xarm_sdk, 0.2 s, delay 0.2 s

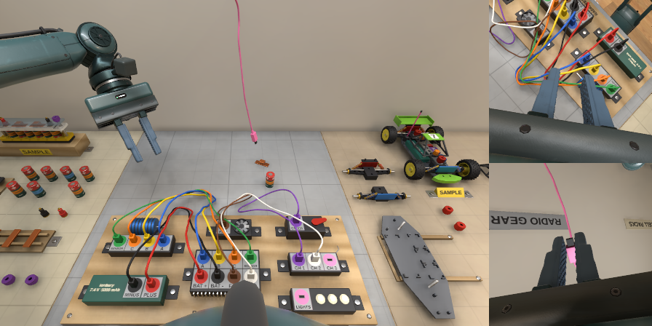R 531 11 1388, 61 46 -65, -60 80 0, 12. L 465 189 993, -51 -40 -76, -61 79 0, 26. Base. Head 0 43. Camera 112 0 1294, 73 0 -68, 0 -100 0
right.set_servo_cartesian([531.3, 11.0, 1387.9, -179.6, 49.7, -142.7])
right.set_gripper_position(92)
left.set_servo_cartesian([464.8, 188.7, 992.9, -179.7, -40.2, -142.7])
left.set_gripper_position(200)
base.move(0.0, 0.0, 0.0)
head.move(0.0, 43.1)

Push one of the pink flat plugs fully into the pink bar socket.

right.set_servo_cartesian([531.5, 10.8, 1387.9, -179.6, 49.7, -142.7])
right.set_gripper_position(0)
left.set_servo_cartesian([464.9, 188.5, 992.9, -179.8, -40.2, -142.7])
base.move(0.9, 10.4, 0.0)
